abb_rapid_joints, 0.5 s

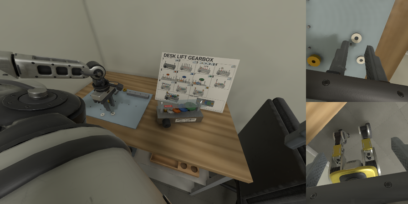R joints 110 34 -71 118 -60 107 -89, 300 -100 324, 0 0 -100, 0 -100 0, 110. L joints 69 117 -90 121 -91 69 -58, 209 497 72, 0 0 -100, -89 -47 0, 28. Torso joints 439. Base. Head 45 43. Camera 98 59 467, 52 52 -68, 71 -71 0
T_ROB_R: MoveAbsJ [110.3,33.9,-71.2,117.8,-59.8,107.1,-88.5], vmax, fine, tool0;
T_ROB_R: g_MoveTo 110.0;
T_ROB_L: MoveAbsJ [68.5,117.2,-90.0,120.8,-91.1,68.6,-58.5], vmax, fine, tool0;
T_ROB_L: g_MoveTo 28.2;
Set_torso [438.9];
Set_base [0.0,0.0,0.0];
Set_head [45.1,42.9];

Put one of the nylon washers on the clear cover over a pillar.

T_ROB_R: MoveAbsJ [110.1,34.0,-71.3,118.0,-59.9,106.9,-88.5], vmax, fine, tool0;
T_ROB_L: MoveAbsJ [70.0,116.9,-92.5,120.3,-92.4,67.8,-58.5], vmax, fine, tool0;
Set_torso [440.2];
Set_head [44.9,42.9];
